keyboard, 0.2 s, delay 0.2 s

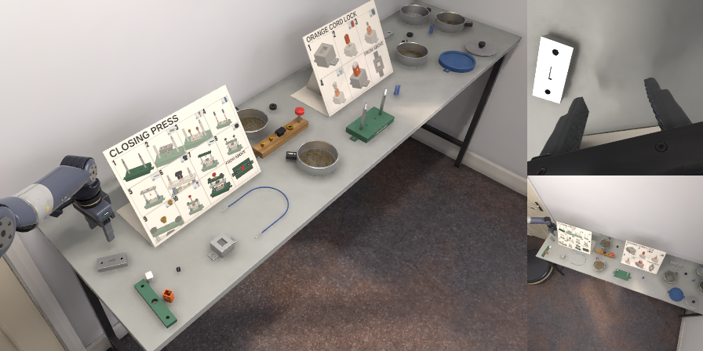R -435 1000 791, 1 100 -1, -80 1 61, 62. Base. Camera 1060, 0 71 71, 100 0 0

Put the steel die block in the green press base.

> d8 s14 e9
